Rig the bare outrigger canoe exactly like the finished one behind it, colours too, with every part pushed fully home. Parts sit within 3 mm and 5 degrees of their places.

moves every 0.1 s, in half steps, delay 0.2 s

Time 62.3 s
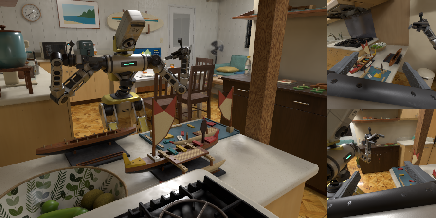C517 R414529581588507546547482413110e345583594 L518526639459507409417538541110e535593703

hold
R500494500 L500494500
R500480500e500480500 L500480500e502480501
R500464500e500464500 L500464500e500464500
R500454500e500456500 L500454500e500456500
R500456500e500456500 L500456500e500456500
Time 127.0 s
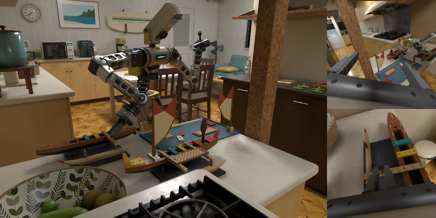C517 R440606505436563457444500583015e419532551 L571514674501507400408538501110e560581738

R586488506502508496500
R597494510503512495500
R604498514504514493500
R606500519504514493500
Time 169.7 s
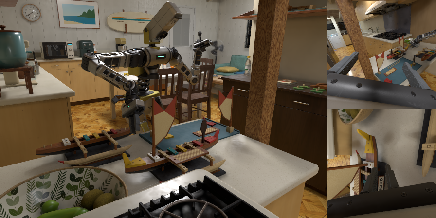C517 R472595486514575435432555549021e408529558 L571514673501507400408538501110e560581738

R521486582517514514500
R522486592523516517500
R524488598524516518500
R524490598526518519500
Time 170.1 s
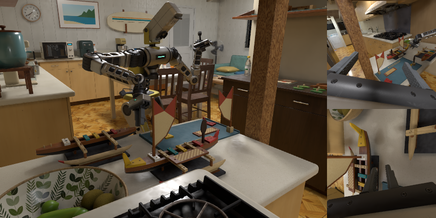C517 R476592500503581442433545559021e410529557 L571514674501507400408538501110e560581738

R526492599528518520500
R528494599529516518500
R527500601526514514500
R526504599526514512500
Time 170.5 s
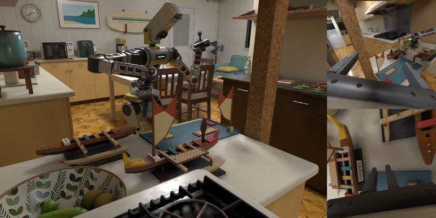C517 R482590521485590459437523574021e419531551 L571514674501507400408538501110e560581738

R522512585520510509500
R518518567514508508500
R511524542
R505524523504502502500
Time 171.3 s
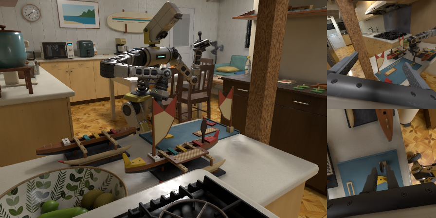C517 R489595548471594481444500583021e434536546 L571514674501507400408538501110e560581738

R500514496
R498528495
R496536495
R496536495
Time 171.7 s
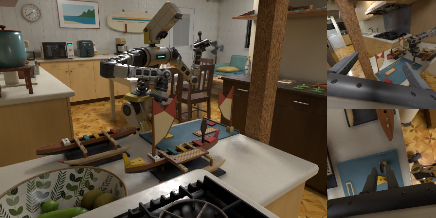C517 R489597548472594481444500583021e434536546 L571514674501507400408538501110e560581738

R496530498
R498522499
R498514499
R498508499
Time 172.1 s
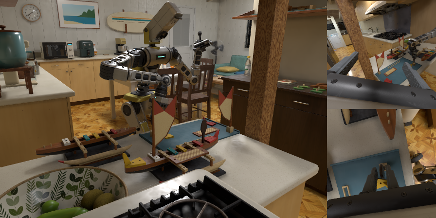C517 R488604547472594481444500583021e434538546 L571514674501507400408538501110e560581738

hold
hold
hold
R500500500500500500479
hold
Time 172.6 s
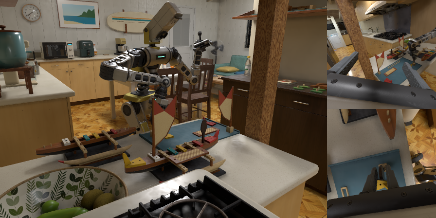C517 R487606547472594481444500583021e434538546 L571514674501507400408538501110e560581738

hold
hold
R500492500
R500480500
R500464500
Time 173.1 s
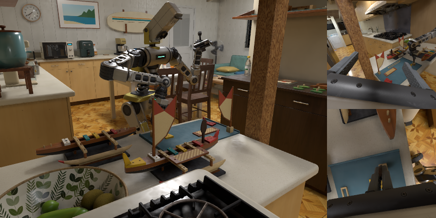C517 R487606547472594481444500583005e434538546 L571514674501507400408538501110e560581738

R500448500
R493442496
R477446492
R454456484
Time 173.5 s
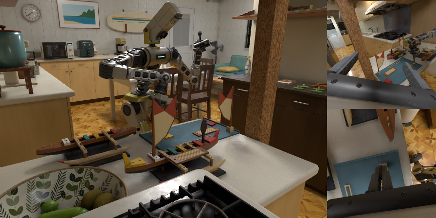C517 R487598547472594481444500583005e432536546 L571514674501507400408538501110e560581738

R431462476
R413468471
R402472467
R398480465e409478562
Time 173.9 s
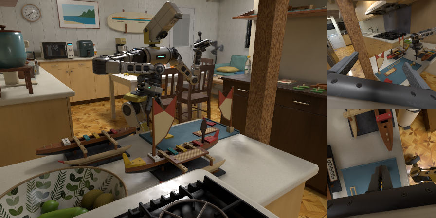C517 R478588544472594481444500583005e422532550 L571514674501507400408538501110e560581738

R400488466e418486567
R410500469
R424512472
R445522479
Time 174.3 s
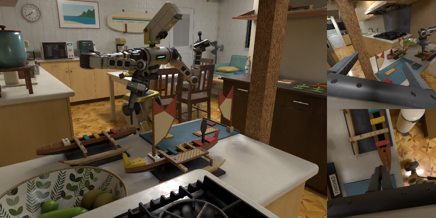C517 R457584536472594481444500583005e402527563 L571514674501506400408538501110e560581738

R468526487
R487522495
hold
R498502499
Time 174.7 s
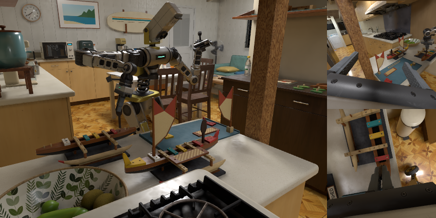C517 R444587532472594481444500583005e395524571 L571514674501507400408538501110e560581738

hold
R500500500
R502502501
R504504500
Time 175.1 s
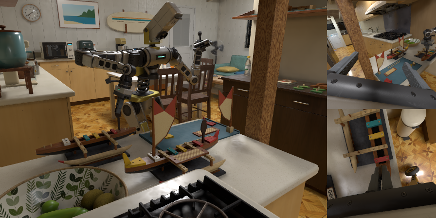C517 R444589531472594481444500583005e395524571 L571514674501507400408538501110e560581738

R503504499
R500504500
R500506500
R502506501
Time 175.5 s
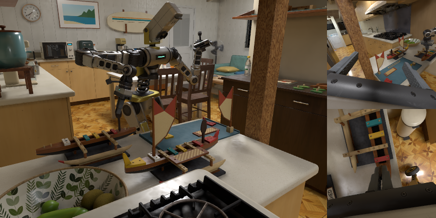C517 R444590531472594481444500583005e395524571 L571514674501507400408538501110e560581738

R502506501
R500508500
R500510500
R500510500
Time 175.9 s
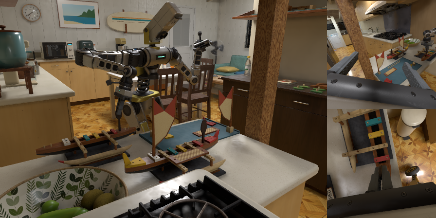C517 R444591532472594481444500583005e395524570 L571514674501507400408538501110e560581738

R500510500
hold
hold
R500516500
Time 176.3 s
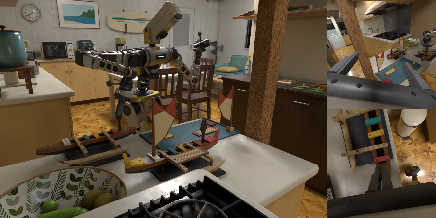C517 R444592532472594481444500583005e395524570 L571514674501506400408538501110e560581738

R500526500501498498500
R500526500
R500526500
R502530501
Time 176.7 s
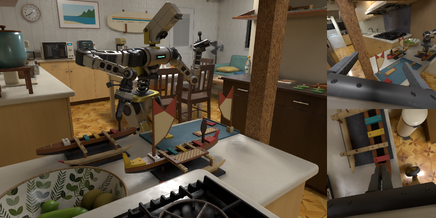C517 R444594532472594480443500582005e396524570 L571514674501506400408538501110e560581738

R504534502
R503536504
R502530501
R498512499
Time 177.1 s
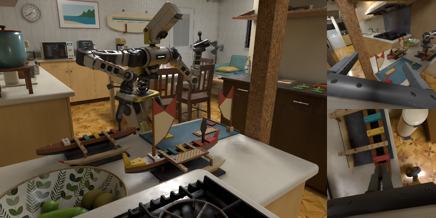C517 R445596532471594480444500583006e397524569 L571514674501506400408538501110e560581738

R496498498
R496496498
hold
R498494499
